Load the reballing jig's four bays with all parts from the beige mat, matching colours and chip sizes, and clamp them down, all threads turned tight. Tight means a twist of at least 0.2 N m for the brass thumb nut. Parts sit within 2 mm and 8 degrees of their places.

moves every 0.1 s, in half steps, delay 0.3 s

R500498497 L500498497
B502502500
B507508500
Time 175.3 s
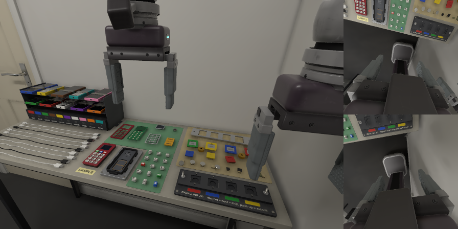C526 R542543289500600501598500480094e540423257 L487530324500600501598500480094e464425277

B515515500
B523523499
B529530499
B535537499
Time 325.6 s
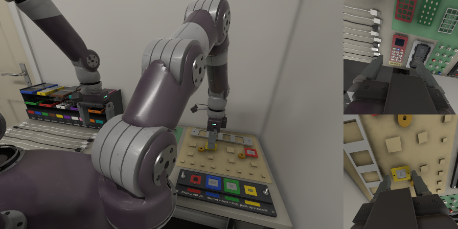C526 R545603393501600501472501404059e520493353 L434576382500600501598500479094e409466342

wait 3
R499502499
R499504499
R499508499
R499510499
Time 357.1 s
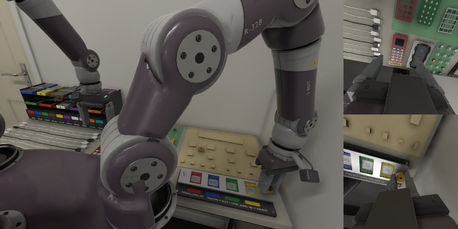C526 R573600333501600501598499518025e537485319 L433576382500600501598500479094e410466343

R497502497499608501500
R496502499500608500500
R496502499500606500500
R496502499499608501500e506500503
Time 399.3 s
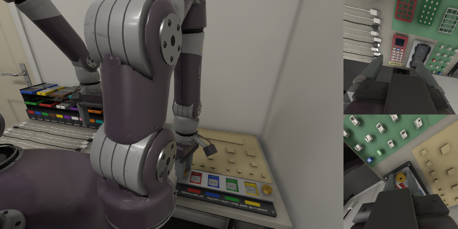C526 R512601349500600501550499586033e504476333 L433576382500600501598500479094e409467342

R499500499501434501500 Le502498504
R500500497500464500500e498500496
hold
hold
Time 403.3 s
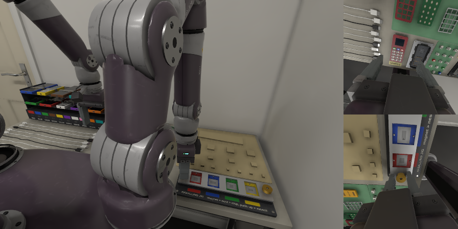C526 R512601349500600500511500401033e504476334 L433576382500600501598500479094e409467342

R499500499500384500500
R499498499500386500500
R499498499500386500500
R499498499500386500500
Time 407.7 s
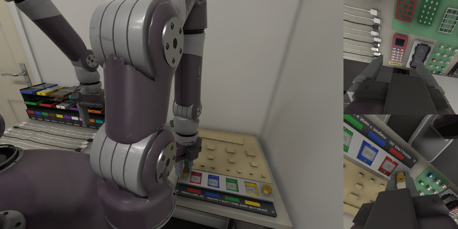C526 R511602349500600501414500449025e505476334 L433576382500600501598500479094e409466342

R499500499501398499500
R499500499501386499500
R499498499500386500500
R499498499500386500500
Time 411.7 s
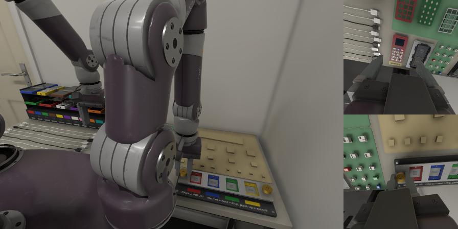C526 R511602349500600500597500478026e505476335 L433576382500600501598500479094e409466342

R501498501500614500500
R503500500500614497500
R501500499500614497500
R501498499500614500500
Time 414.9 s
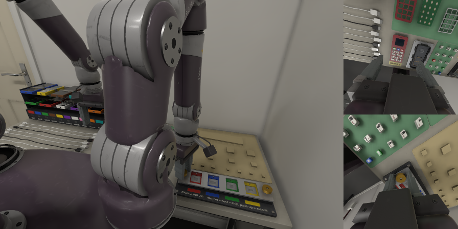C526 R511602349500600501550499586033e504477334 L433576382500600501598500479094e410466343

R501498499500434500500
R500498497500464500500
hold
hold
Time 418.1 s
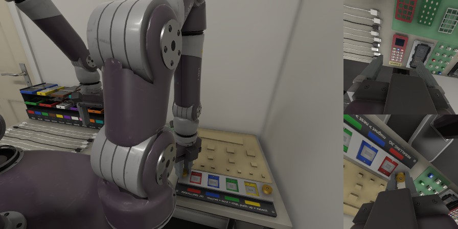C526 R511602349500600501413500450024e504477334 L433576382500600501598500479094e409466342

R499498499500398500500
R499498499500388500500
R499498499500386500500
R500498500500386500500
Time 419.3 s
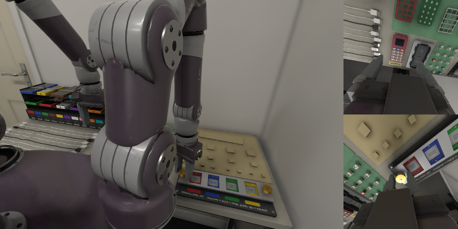C526 R512602349500600501581500441033e504477334 L433576382500600501598500479094e409466342

R500498500500386500500
R499500499500386500500
R499500499500386500500
R499498499501386501500e497500497
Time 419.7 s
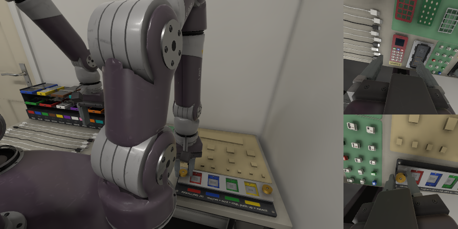C526 R512602349500600500598500521033e504477334 L433576382500600501598500479094e409466342

R499498499501386501500
R500498497500386500500
R500498497501390499500
R499498499501408499500
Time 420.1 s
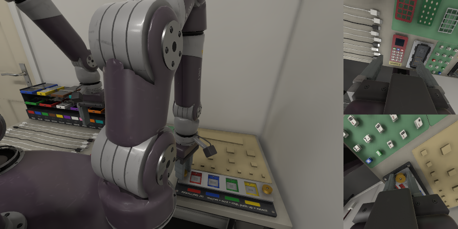C526 R512602349500600500550500586033e504477334 L433576382500600501598500479094e409466342

R500498500500434500500
R500498500500464500500
hold
hold
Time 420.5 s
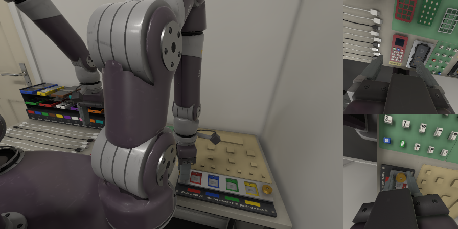C526 R512602349501600501481499598033e504477333 L433576382500600501598500479094e409467342

R499500499500524500481
R499500499500550500500
R499498499500580500500
R499498499500602500500
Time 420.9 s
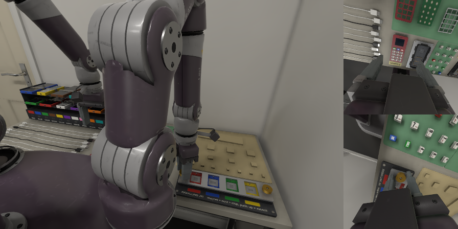C526 R512602349501600501472500596033e504477333 L433576382500600501598500479094e409467342

R499498499500612500500
R499498499500614500500
R500498500500614500500
R500498500500614500500
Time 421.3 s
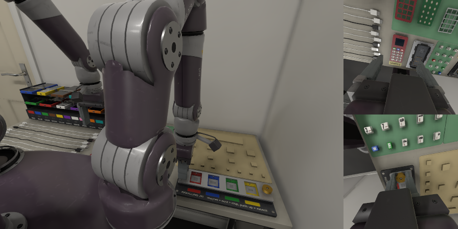C526 R512602349500600501533499594026e504477333 L434576382500600501598500479094e409467342

R500498500500614500500
R500498500500614500500
R500498500500614500500e499502499 Le500498500
R500498500499614499500
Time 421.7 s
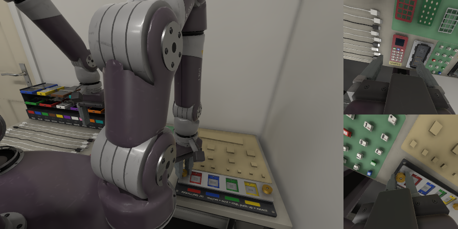C526 R512602349500600501592500539026e504477334 L433576382500600501598500479094e409467342

R500500500500614500500
R500500500500614500500
R501500501500614500500e499500499 Le500498500
R501500501500616500500
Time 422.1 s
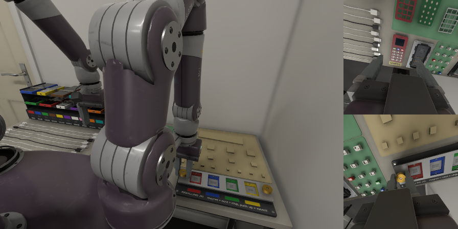C526 R511602349500600500591500458026e504477334 L433576382500600501598500479094e409466342

R503500500500614497500
R503500500499614499500
R500500500500496500500
hold
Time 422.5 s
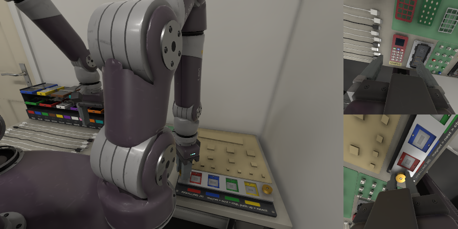C526 R511602349500600501530501405026e504477334 L433576382500600501598500479094e409466342

hold
hold
hold
R497496500501514501500e495498490
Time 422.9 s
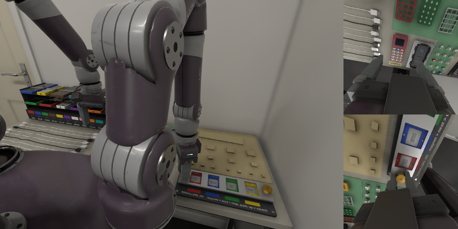C526 R512602349500600500522500402025e505477335 L433576382500600501598500479094e409466342

R496494499503530500500
R496494499501538499500e491498486 Le499500499
R496494499500538500500
R497494500500538500500
R497494500500540500500
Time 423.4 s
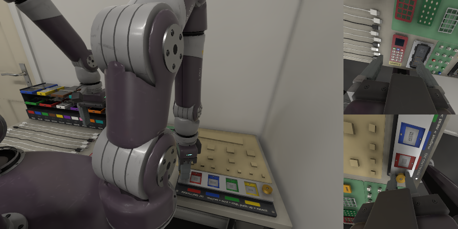C526 R512602349500600501512501401025e504477333 L434576382500600501598500479094e409467342

R497494500500540500500
R497494500500538500500
R497494500501530501500
R497494500501522501500
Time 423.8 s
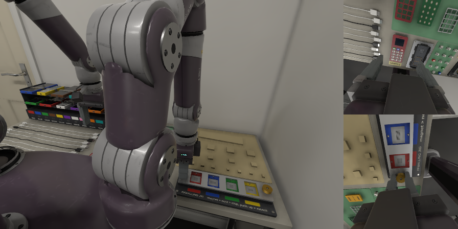C526 R512602349501600501485501401024e504477333 L434576382500600501598500479094e409467342

R499498499499492499500
hold
hold
hold
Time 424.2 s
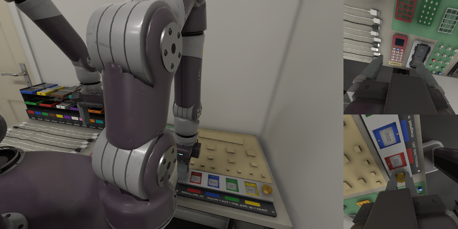C526 R511602349500600501465501406024e504477333 L434576382500600501598500479094e409467342

hold
R499496499501508501500
R499494499501518501500
R499494499501524501500
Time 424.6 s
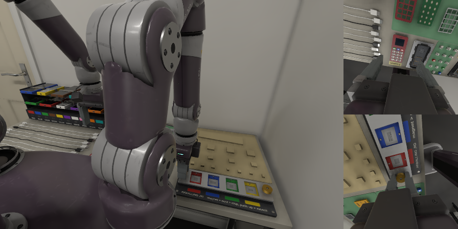C526 R511602349501600500470500404024e504477333 L433576382500600501598500479094e409467342

R499494499500524500500
R499494499500518500500
hold
hold
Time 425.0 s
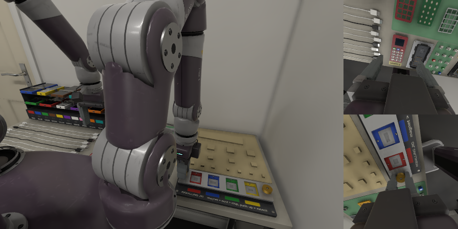C526 R511602349500600501462501407024e504477333 L434576382500600501598500479094e409467342

R499498499500500500500
hold
hold
hold
R499498499500500500510
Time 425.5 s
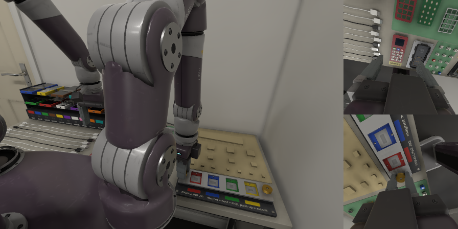C526 R511602349500600501456501410024e504477333 L433576382500600501598500479094e409467342

hold
hold
hold
R499490499500502500500
R500480497
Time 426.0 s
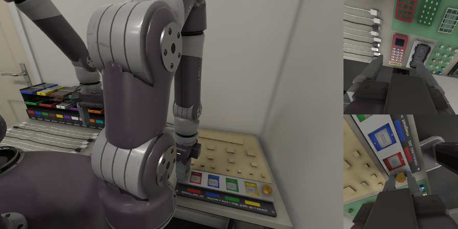C526 R511602349500600501456501410034e504477333 L433576382500600501598500479094e409467342

R501476499501500499500
R506476497500494500500
R517484494500482500500
R531492491500468500500
R546498489500454500500
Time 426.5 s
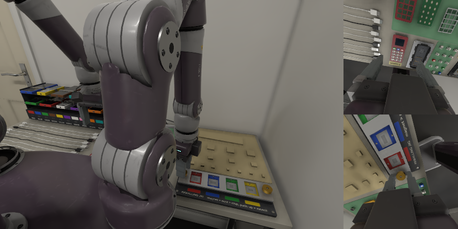C526 R512599349500600501456501410034e503475330 L433576382500600501598500479094e409467342

R558498486500442500500
R566500483500432500500
R574500479500424500500
R581500478501416499500
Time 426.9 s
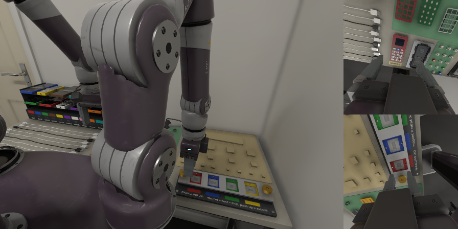C526 R518597347500600501476501403034e505474327 L433576382500600501598500479094e409467342

R587498478500412497500
R590498478500410497500
R590500478500408497500
R588500476500410497500
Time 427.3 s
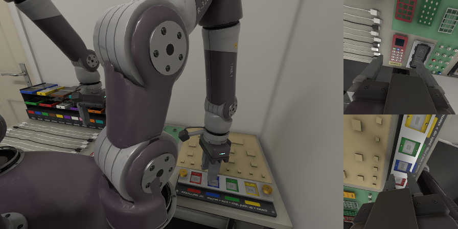C526 R533597343499600501530502405034e514476324 L433576382500600501598500479094e409467342

R584500478500414497500
R579500481500420497500
R572498482500428497500
R562498484500438497500
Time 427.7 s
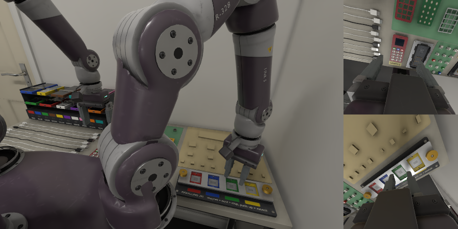C526 R552597339499600501582501443034e524479321 L434576382500600501598500479094e409467342

R548500487501450499500
R534502491501464499500
R520506494500478497500
R508506497499490499500
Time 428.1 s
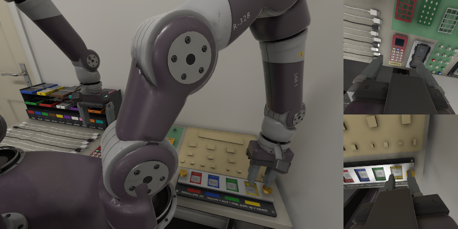C526 R568597335500600501600500492034e532482319 L434576382500600501598500479094e409467342

R501504499
R499502499
hold
hold
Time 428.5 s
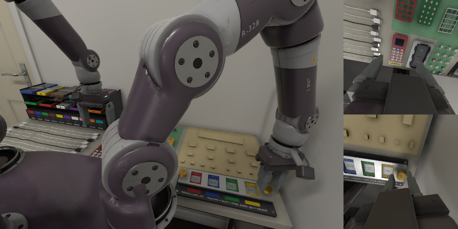C526 R573598334500600501599500510034e535485318 L434576382500600501598500479094e409467342

hold
hold
R497496500
hold
R496496499
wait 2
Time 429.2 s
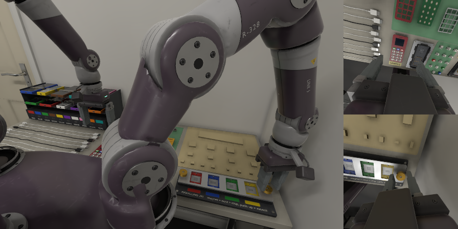C526 R573599334500600500599500510034e536485318 L434576382500600501598500479094e409467342

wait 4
R499504499501504499500
R498510496501506499500
R498510496500508500500
R499508499499510499480
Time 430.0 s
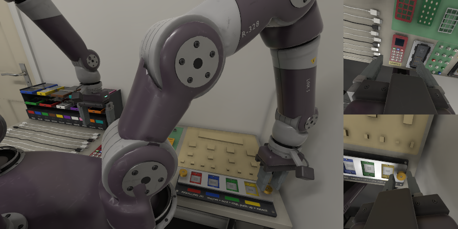C526 R573599334500600501599500510034e535485318 L434576382500600501598500479094e409467342

R497504500499526499500
R497500500500548500500
R499498499500576500500
R499498499500598500500
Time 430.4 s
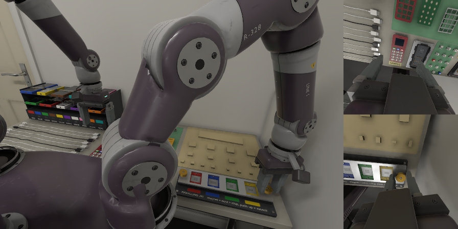C526 R573601333501600500600499503025e536486319 L434576382500600501598500479094e409467342

R497498500500610500500
R497498500500608500500
R499498499500496500500
hold
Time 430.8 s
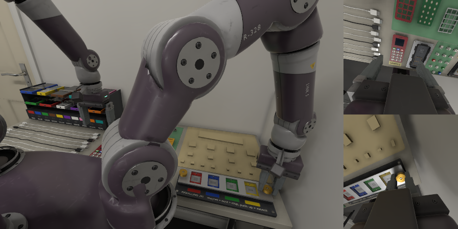C526 R573601333501600500585500447024e536486319 L434576382500600501598500479094e409467342

hold
hold
hold
R497498497500514500500
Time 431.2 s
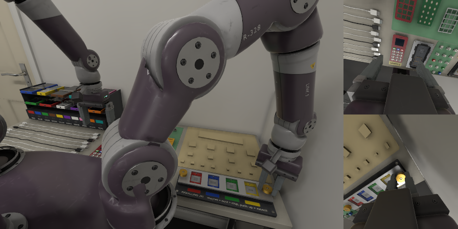C526 R573601333501600500579500439024e536486319 L434576382500600501598500479094e409467342

R497498497500528500500
R497498500500538500500
R499498499500498500500
hold
hold
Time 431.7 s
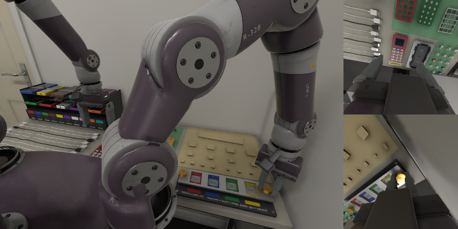C526 R573601333500600500574500433024e536486319 L434576382500600501598500479094e409467342

hold
hold
R499498499500508500500
R499498499500518497500
R499498499500526497500
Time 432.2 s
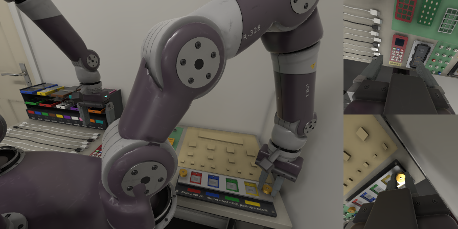C526 R573601333500600500575500433024e537486319 L434576382500600501598500479094e409467342

R499498499500526500500
R499498499500518500500
hold
hold
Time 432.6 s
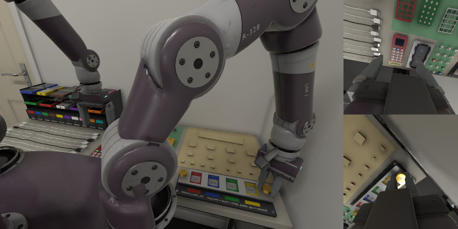C526 R573601333501600500566499425025e536486319 L434576382500600501598500479094e409467342

hold
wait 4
R499498499500502500510
R499498499500502500509
hold
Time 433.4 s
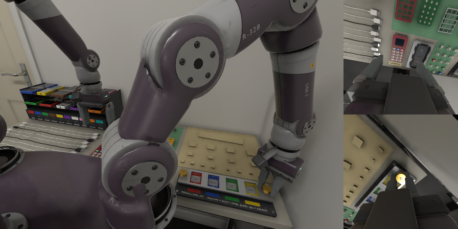C526 R573601333501600500563499422025e536486319 L434576382500600501598500479094e409467342

R499498499500500500500
hold
hold
R496484499
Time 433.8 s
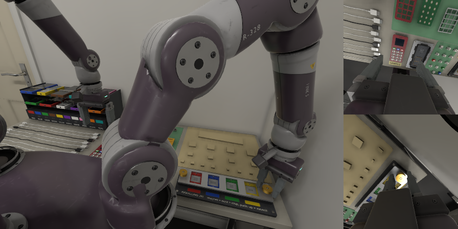C526 R573601333501600500562500422034e536486319 L434576382500600501598500479094e409467342

R493468502500498500500
R478450512500486500500
R460440525500472500516
R435436540500458500500
R417442553500444500500
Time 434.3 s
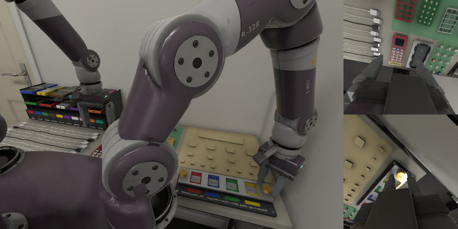C526 R573598333501600500563500422034e535484318 L434576382500600501598500479094e409467342

R408462559500438500500
R411482556500440503500
R429494543500452503500
R451498528501468501500
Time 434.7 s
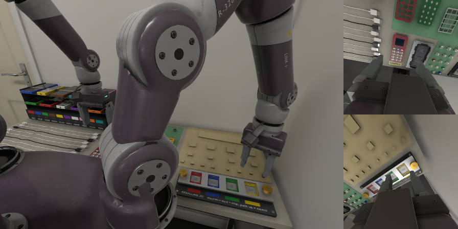C526 R561586341502600500582499443050e521476319 L434576382500600501598500479094e409467342

R472500515501484501500
hold
hold
hold
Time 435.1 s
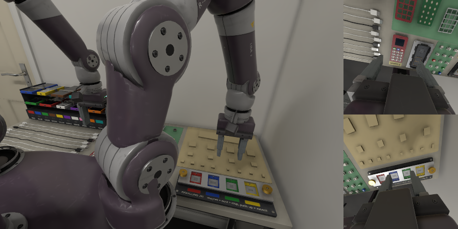C526 R546584351502600500596498474050e512473322 L434576382500600501598500479094e409467342

hold
hold
R499498499500498500500
hold
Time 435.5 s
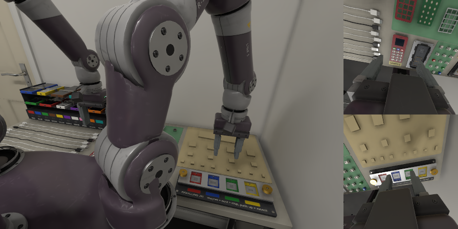C526 R545584352501600500597499476050e512473322 L434576382500600501598500479094e409467342

hold
hold
hold
hold
hold
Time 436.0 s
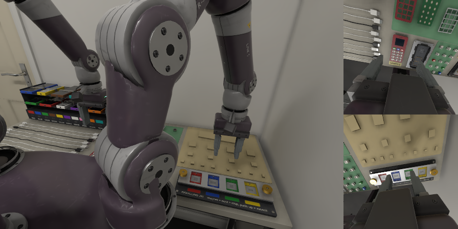C526 R545584352501600500597499477050e512473322 L434576382500600501598500479094e409467342

hold
hold
hold
hold
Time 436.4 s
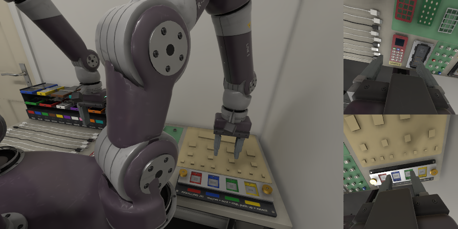C526 R545584352501600500597499477050e512473322 L434576382500600501598500479094e409467342

hold
hold
hold
hold
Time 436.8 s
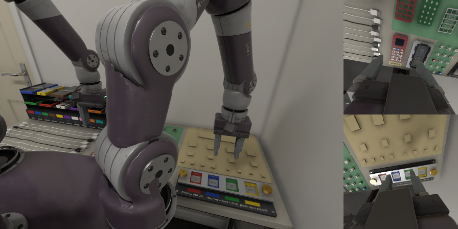C526 R545584352501600500597499477050e512473322 L434576382500600501598500479094e409467342

done
